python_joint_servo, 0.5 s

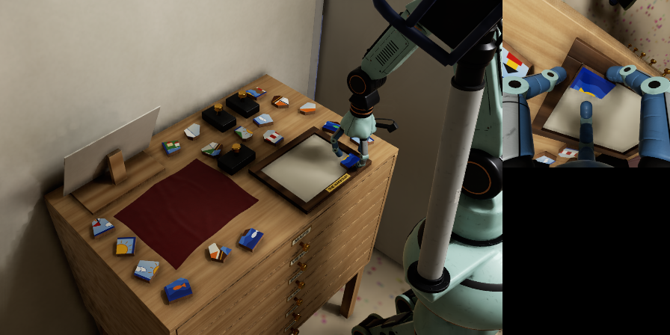R joints -8 11 134 -2 28 -91, 318 50 38, 0 0 -100, -19 98 0, 57, tips 0 -36 146, 32 19 146, -31 18 147. Torso joints 287. Base. Camera -433 910 1027, 60 -41 -69, -56 -83 0
arm.servo_j([-0.148, 0.188, 2.347, -0.038, 0.488, -1.586])
arm.gripper.move(0.057)
arm.move_thumb(0.000, -0.036, 0.146)
arm.move_index(0.032, 0.019, 0.146)
arm.move_middle(-0.031, 0.018, 0.147)
torso.move(0.287)
base.move(0.000, 0.000, 0.000)

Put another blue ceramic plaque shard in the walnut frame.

arm.servo_j([-0.060, 0.271, 2.124, -0.020, 0.631, -1.520])
arm.gripper.move(0.060)
arm.move_thumb(0.000, -0.037, 0.146)
arm.move_index(0.033, 0.019, 0.146)
arm.move_middle(-0.033, 0.019, 0.147)
